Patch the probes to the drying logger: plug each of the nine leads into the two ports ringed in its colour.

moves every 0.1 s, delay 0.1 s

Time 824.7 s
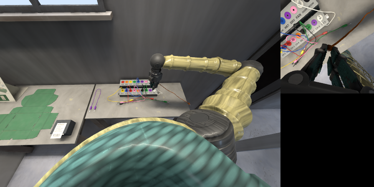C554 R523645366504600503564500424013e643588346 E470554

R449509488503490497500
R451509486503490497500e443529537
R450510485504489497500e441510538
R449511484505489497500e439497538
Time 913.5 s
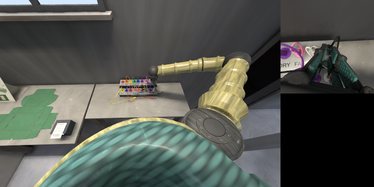C554 R534680418515588545595500468013e632584358 E470554

R500502499486500504500
R500503499486500505500
R499509499490500503500
R499515500
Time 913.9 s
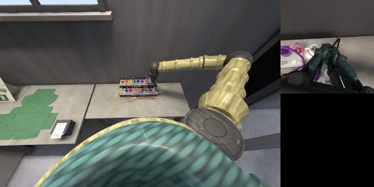C554 R535680418510595529595500468014e632582357 E470554

R499520500
R500522500
R500518500
R500513500498499501500
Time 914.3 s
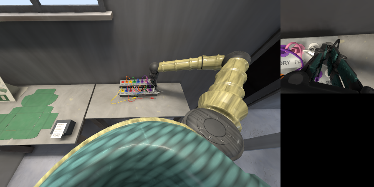C554 R534684418510596527595499468014e631583359 E470554

R500512500
hold
R500511500
R500506500e499504500
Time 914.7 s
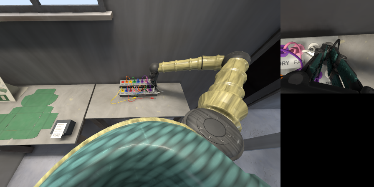C554 R534685418510596528595500468013e631583359 E470554

R500501500497500501510e500504499
R500500500
hold
hold
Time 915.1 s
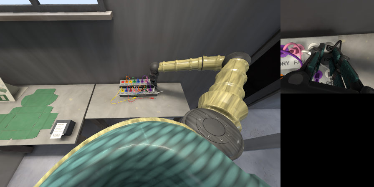C554 R534685418509596526595500468023e632584357 E470554

R499499498
R496498490
R493497481
R492496477
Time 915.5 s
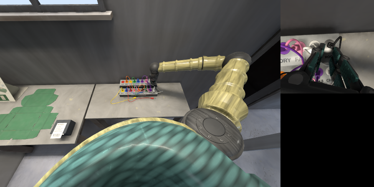C554 R533684415509596525595500468023e632584357 E470554

R492494477
R494483482
R496471488
R496465490
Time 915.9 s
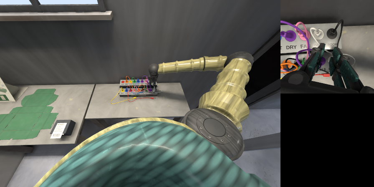C554 R531679407509596525595500468023e633583356 E470554

R496466491500499499540
R499473492498494498540
R501481493496489496540
R501486490494486495539
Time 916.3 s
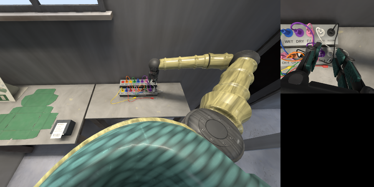C554 R530665403509597524597498474054e636579354 E470554

R502488485493484494500
R502490482494483494500
R502494481494483494500
R502498481493483494500
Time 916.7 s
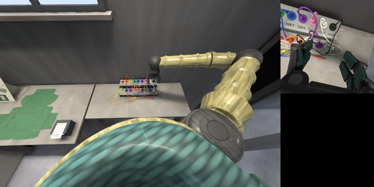C554 R531661397512598518599488499081e637578353 E470554

R502502482493483494500
R502505482493483494500e500505500
R503506482494483495500e499505500
R503508484494483495500
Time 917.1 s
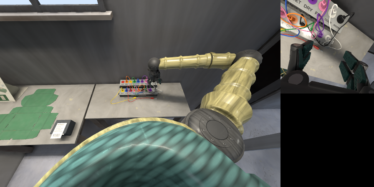C554 R532662389516598512595481526081e637578353 E470554

R502509485494483494500
R501511486493483494500
R501512488493483494500
R502513489494483494500
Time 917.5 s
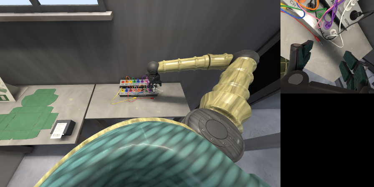C554 R533666382522597507583478552081e636579355 E470554

R502514490494483494500
R501514491494484495500
R500515492493484494500
R500515493493483494500
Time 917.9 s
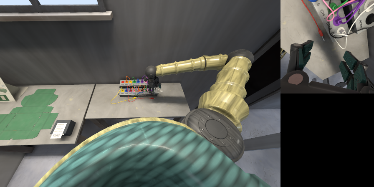C554 R534673378528596504565478573081e632581358 E470554

R500516494494483495500
R501516495494483495500e489507508
R501517496494483494500e488509509
R500518498494483494500
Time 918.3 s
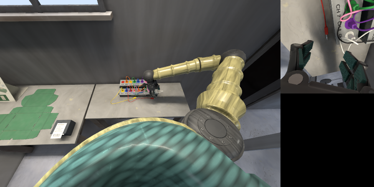C554 R535680376535593503541481589081e627583362 E470554

R499517499494484495500
R499516500495486496500
R499513500497490497500
R499507500498495498500
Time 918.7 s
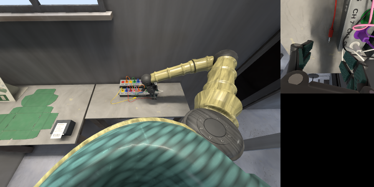C554 R535688376541591504519487597081e621585366 E470554

hold
hold
hold
R500500499
R500500499500500500460
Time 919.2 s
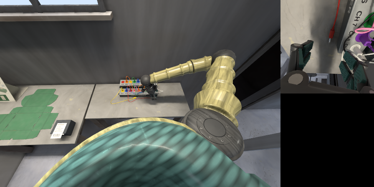C554 R535689376542591504516488598081e620586367 E470554

R500500500500499500460
R500499500500500500460
R500499499500500500471
hold
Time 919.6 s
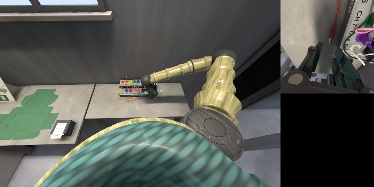C554 R535689376542591504516488598031e620586367 E470554

R499500500
R499502500
R500510501
R501519503
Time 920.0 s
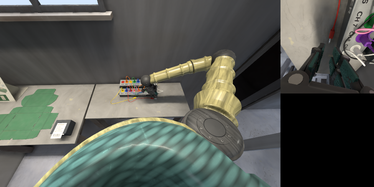C554 R535690376542591504516488598024e620586367 E470554

R501526504499499500500
R500529504e493511504
R499523502e494510503
R500515501500499500500e498507501
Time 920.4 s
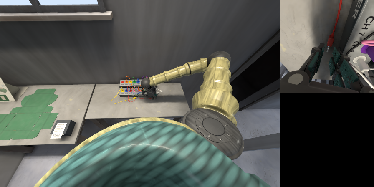C554 R535701378542591503515489598024e617589369 E470554

R500508500
R499504500
hold
hold
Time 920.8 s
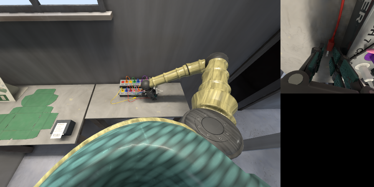C554 R535704378542591504514489598024e615592370 E470554

R500499499500500500476
hold
hold
hold
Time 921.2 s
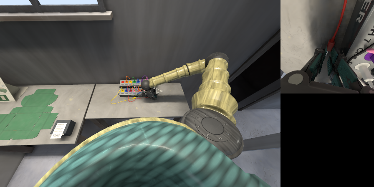C554 R535704378542591504514489598013e615592370 E470554

R500500498
R500499487497501501500
R501499475494501501500
R501498471493501501500
R501498472493501501500
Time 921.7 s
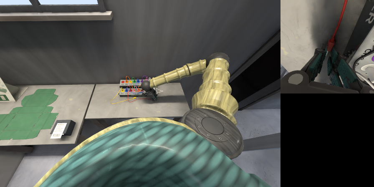C554 R535704373541591500515494599013e616591369 E470554

R500500482
R500502493499501500510
R500502500500501500505
hold
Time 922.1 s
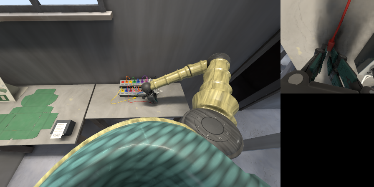C554 R536704365540591494516499599013e617592368 E470554

hold
hold
hold
hold
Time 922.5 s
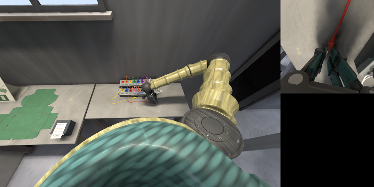C554 R536704365540591494517500599017e617592368 E470554

hold
R499500499499500499500
R497500500498500493500
R494499501498500487500e470510517
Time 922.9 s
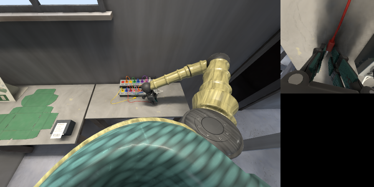C554 R536704365542591493517500599018e617592369 E470554

R491498501498499484500
R491499500497500484500
R491499500497500484500e457504521
R492498500498500484500e451497522
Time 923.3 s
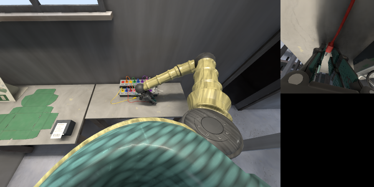C554 R533704365561579489516501599018e603596376 E470554

R491498501498500484500e449494521
R491499501498500485504e449495518
R495501501498500490500e464494512
R499502501e481494506
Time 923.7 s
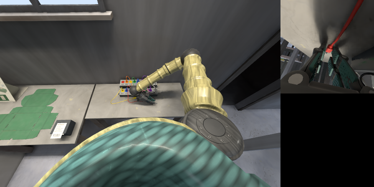C554 R529704366577563488516500599022e582594385 E470554

hold
hold
hold
hold
